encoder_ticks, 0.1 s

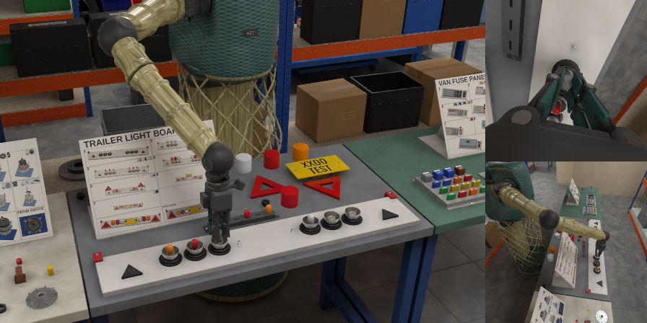R joints 94 40 54 73 -76 -59 -61, 877 -362 83, 0 0 -100, 100 -1 0, 16. Torso joints 814. Base. Camera 2150 -791 1058, -81 32 -49, 36 93 1
3118,2498,2664,2877,1187,1374,1357,16,814,0,0,2048

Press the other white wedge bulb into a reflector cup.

3105,2495,2670,2869,1181,1378,1356,7,813,0,0,2048
